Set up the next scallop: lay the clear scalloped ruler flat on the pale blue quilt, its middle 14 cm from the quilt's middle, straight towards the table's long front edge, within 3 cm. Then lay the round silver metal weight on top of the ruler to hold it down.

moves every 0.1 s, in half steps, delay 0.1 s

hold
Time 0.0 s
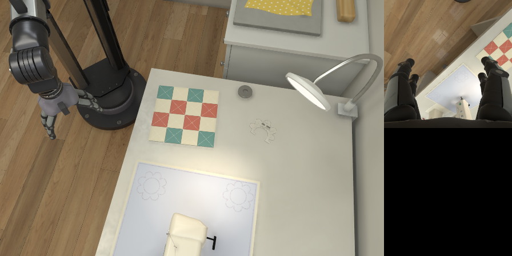C565 R413698350500600500583500556126t518426647i518574647m482574647r482426647e407637374

hold
hold
R500500500
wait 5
R503500501
R511500502499506498500t500506500i500494500m500494500r500506500
R524500506496514495500t500512500i500489500m500489500r500511500
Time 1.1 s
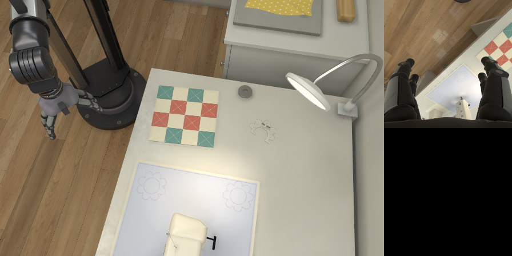C565 R414698350500600500583500556126t518426647i518574647m482574647r482426647e407637374

R536500510495522491500t500511500i500489500m500489500r500511500
R547498513494528489500t500509499i500490499m500490499r500510499
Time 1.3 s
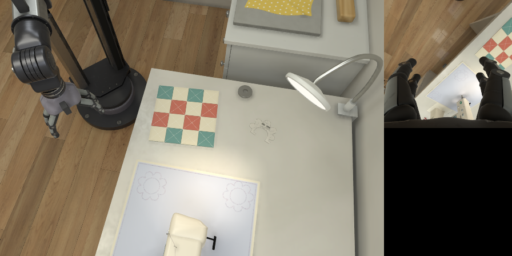C565 R417698351503600498587498549114t518435647i518565647m482565647r482435647e409637377

R553498512496532489500t500506500i500489500m500489500r500511500
R557498516495532487500t500505500i500489500m500489500r500511500
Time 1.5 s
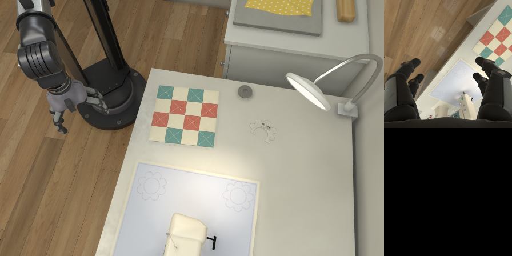C565 R423698352506600496592496539102t518441647i518559647m482559647r482441647e412637379

R557496516495532487500t500505500i500488500m500488500r500512500
R557496516496534484500t500507500i500489498m500489498r500511498
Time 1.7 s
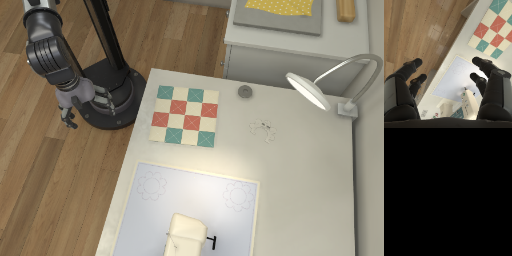C565 R428698353509599494595493530095t518443647i518554647m482554647r482446647e414637381

R557496516496534484500t500508500i500489493m500489493r500511493
R557494516496534484500t500508500i500488487m500488487r500512487
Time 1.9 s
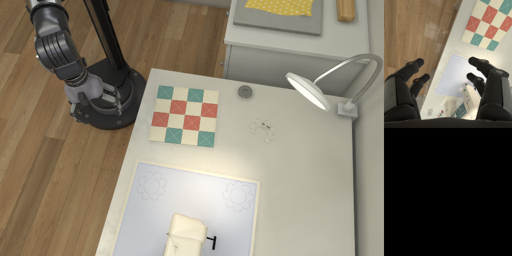C565 R436697355515598490598486514080t518448647i518544646m482544646r482456646e419637386

R557492516498532484500t500509497
R556492514500532483500t500509493
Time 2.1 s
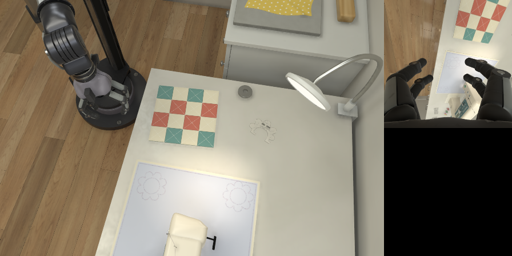C565 R442696357519597486598481502066t518453647i518536637m482536637r482464637e422637389

R559492515500532483500t500509490i500498496m500498496r500502496
R557492516500532483500t500507490
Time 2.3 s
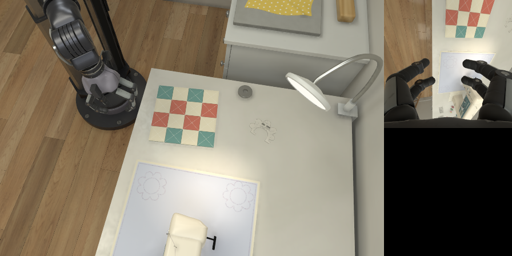C565 R447696358522596485597476493060t518459644i518534634m482534634r482466634e423637390

R557490516502532482500t500504494
R557490516502530482500t500503495
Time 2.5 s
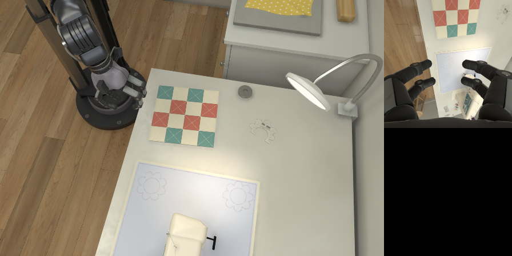C565 R455695360527594481593469478052t518465635i518533632m482533632r482467632e428637395

R557490516501530480500t500503499i500498499m500498499r500502499
R557488516503530480500t500503502i500493498m500493498r500507498
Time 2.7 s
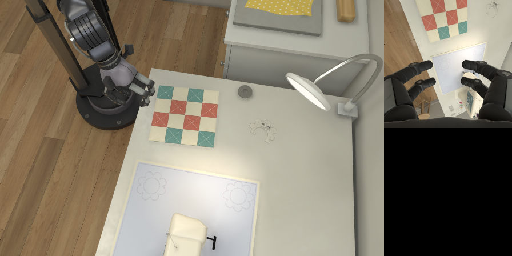C565 R460694361530593479589465470051t518466633i518532631m482532631r482467631e430637396

R557488516505530479500t500500499i500501500m500501500r500499500
R559486515505530479500t500500498i500502501m500502501r500498501
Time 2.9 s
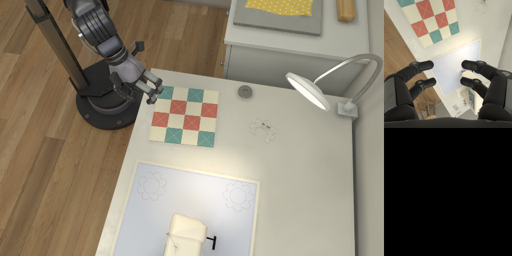C565 R468692364536590476579457457045t518468634i518529630m482529630r482471630e435637401

R556486514503530480500
R557486516505530479500t500500499
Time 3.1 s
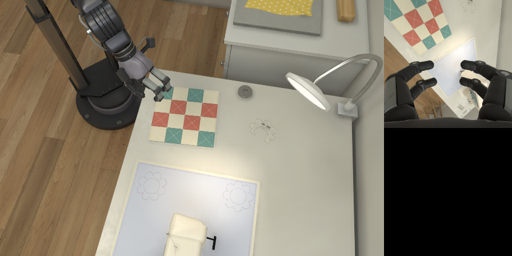C565 R473691365539589474573453449047t518468632i518531631m482531631r482469631e436637402

R557486516507528478500
R556486514507528478500
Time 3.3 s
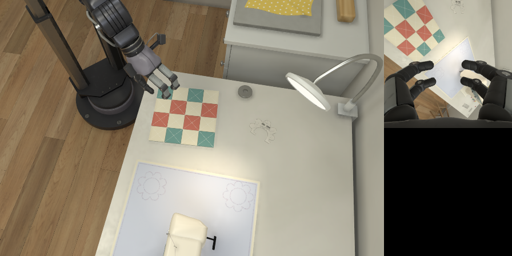C565 R480689366542586471562449440048t518468632i518532632m482532632r482468632e440637405

R556484514507528478500
R557482516508526476500
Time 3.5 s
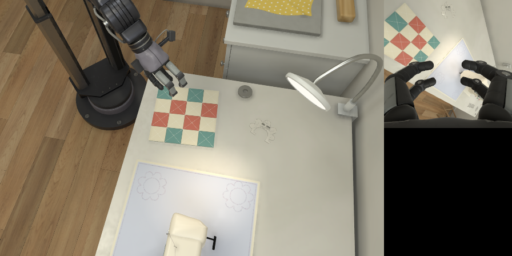C565 R486688368545583468551447433048t518468632i518532632m482532632r482468632e443637407

R559482517508526476500
R557482516509526478500
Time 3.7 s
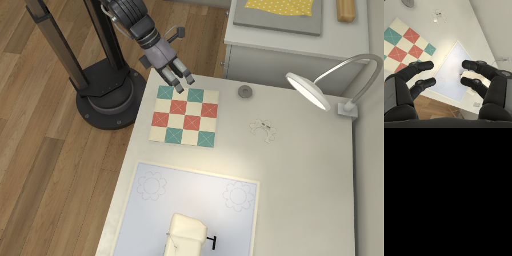C565 R494685370550579465536445425048t518468631i518532632m482532632r482468632e449637411

R557482516511526477500
R556480514510524475500
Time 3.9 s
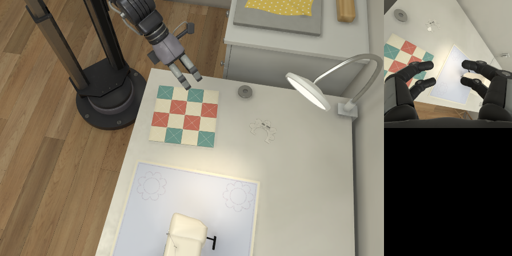C565 R501683371553576463523445420048t518468631i518532632m482532632r482468632e453637414

R559480515510524475500
R559480515512524474500
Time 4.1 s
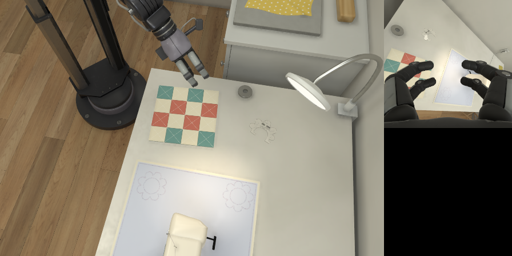C565 R507681373557572461510446416048t518468631i518532632m482532632r482468632e457637416

R557480516512522474500
R556478514512522474500
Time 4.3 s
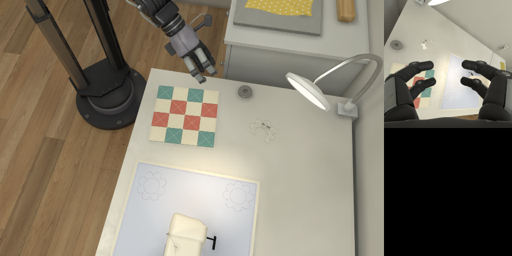C565 R512680374559570459500449414048t518468631i518532632m482532632r482468632e459637417

R557478516514522474500
R557478516514520474500
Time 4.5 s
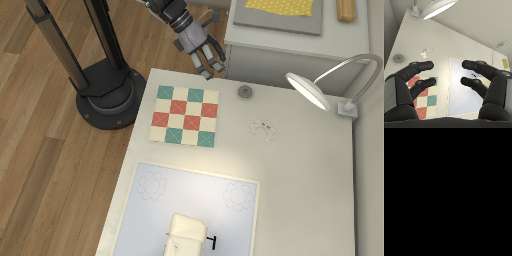C565 R520677376562565457485455412048t518468631i518532632m482532632r482468632e465637420

R559476515513520472500
R559476515513520472500
